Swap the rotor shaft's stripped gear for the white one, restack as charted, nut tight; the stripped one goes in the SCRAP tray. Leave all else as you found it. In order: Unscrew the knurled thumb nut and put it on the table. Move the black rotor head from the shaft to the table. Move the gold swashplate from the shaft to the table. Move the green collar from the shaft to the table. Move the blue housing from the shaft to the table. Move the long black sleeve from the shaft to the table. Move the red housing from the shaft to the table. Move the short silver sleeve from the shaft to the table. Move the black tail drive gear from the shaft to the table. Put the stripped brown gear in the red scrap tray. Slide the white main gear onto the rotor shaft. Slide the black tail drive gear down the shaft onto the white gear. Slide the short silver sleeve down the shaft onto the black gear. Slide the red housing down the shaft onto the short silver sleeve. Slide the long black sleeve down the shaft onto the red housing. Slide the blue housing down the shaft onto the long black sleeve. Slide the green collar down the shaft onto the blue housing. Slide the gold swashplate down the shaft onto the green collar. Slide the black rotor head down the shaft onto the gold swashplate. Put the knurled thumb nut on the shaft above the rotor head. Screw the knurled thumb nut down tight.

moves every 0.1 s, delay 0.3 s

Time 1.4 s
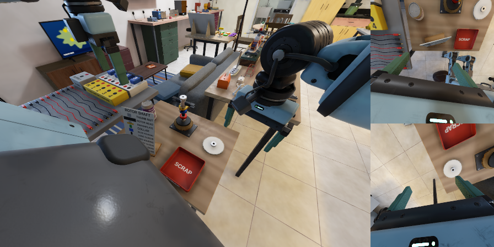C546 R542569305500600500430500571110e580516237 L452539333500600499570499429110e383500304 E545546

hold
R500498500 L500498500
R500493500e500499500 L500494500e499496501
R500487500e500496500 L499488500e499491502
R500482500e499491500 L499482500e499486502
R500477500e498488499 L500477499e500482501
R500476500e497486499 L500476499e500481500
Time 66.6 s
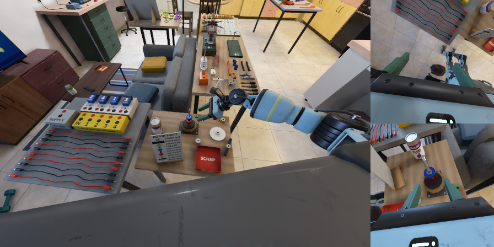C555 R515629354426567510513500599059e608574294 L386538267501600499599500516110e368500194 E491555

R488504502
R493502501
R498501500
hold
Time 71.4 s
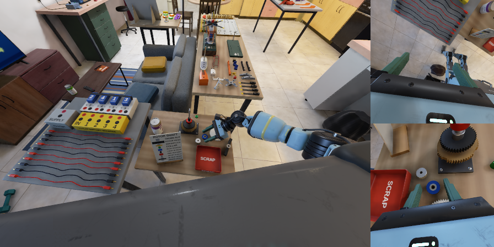C555 R527659339426567492490500599055e607586286 L386538267501600499599500516110e368500194 E491555

R504469502
R503460505500501500491
R495457517500507501500
R487462527500514501490
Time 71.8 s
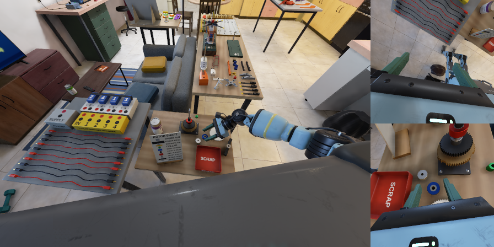C555 R527656339426567492490500599055e609584286 L386538267501600499599500516110e368500194 E491555

R479472530500515500500
R473482527500513500500
R468495518500507500500
R468503511e476502516
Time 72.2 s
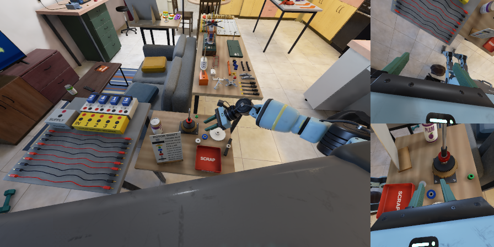C555 R525638346426567500500500600039e613577288 L386538267500600499599500516110e368500194 E491555

R471506506
R475506504
R481506502
R487506501
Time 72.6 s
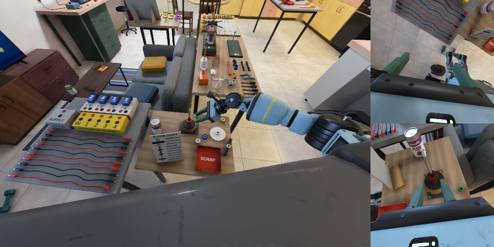C555 R513634354426567509512500599039e605576295 L386538267500600499599500516110e368500194 E491555

R493503501
hold
R500500500
hold
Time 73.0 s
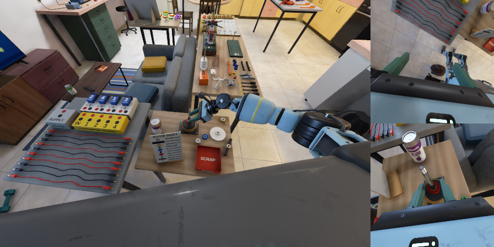C555 R504636355426567509512500599039e598578298 L386538267500600499599500516110e369500194 E491555

hold
hold
R500500500500500500471
hold
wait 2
